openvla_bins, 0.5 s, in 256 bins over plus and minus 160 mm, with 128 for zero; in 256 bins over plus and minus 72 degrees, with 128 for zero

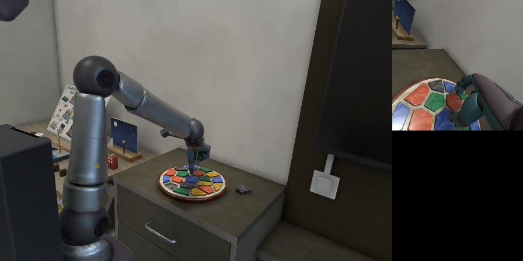R -8 134 1114, -4 89 45, 25 -42 87, 50, tips 15 14 124, 23 80 125, 6 79 126, -10 39 64, -22 39 58. Base. Camera 548, 6 -94 -32

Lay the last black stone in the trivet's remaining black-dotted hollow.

224 124 157 124 92 112 133 128 128 128 128 128 128 128 128 128 128 129 129 128 128 129 128 128 128
